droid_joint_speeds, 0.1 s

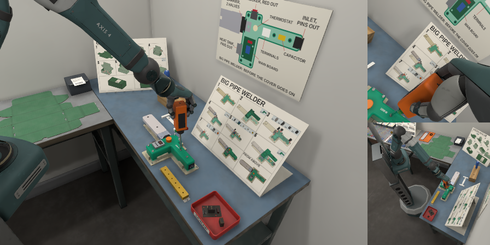R joints 51 27 115 -2 0, 423 -423 1030, 3 -4 -100, 63 -77 5, 35, tips 23 19 124, 20 70 125, 3 67 125. Torso joints 720. Base. Camera -263 -524 1520, 79 11 -61, 14 -99 1

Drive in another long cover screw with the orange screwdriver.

[-0.02, -0.01, 0.00, 0.01, -0.12, 0.79, 0.000, 0.000, 0.000, 0.000, 0.000, 0.000, 0.000, 0.000, 0.000, 0.000, 0.000, 0.000, 0.00]
